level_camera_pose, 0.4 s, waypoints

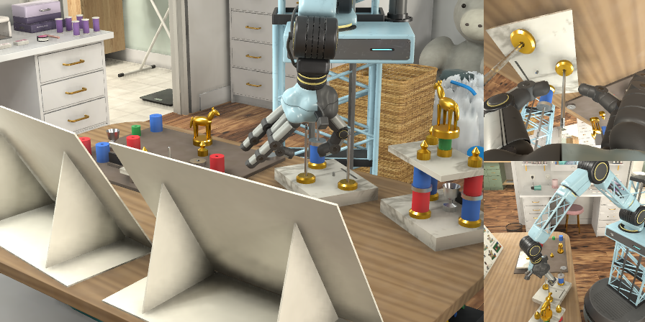R 127 571 1624, -4 96 27, -99 1 -16, 49, tips 0 -37 159, 30 123 159, 0 35 161, -30 124 157. Camera 659, -1 34 94, 100 2 0
R532643656496596527401501484049t500500500i500500500m500500500r500500500

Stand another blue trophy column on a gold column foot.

R531625657502600501401502485049t500501499i500503497
